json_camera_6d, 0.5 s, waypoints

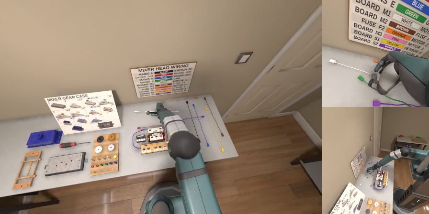R -41 38 979, -33 44 83, 21 -83 52, 2, tips 18 35 106, 18 59 108, 6 43 74. Base. Head 82 58. Camera 930, 0 -53 -85
{"arm": {"position": [-0.041, 0.038, 0.979], "rotation": [-0.918, -0.351, -0.182, 0.213, -0.827, 0.521], "gripper": 0.002, "thumb": [0.018, 0.035, 0.106], "index": [0.018, 0.059, 0.108], "middle": [0.006, 0.043, 0.074]}, "base": [0.000, 0.000, 0.000], "head": [1.432, 1.014]}

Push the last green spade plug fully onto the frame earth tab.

{"arm": {"position": [-0.042, 0.047, 1.000], "rotation": [-0.918, -0.350, -0.187, 0.211, -0.830, 0.517], "gripper": 0.001, "thumb": [0.018, 0.035, 0.106], "index": [0.018, 0.059, 0.108], "middle": [0.006, 0.043, 0.074]}, "base": [0.000, 0.000, 0.000], "head": [1.431, 1.014]}
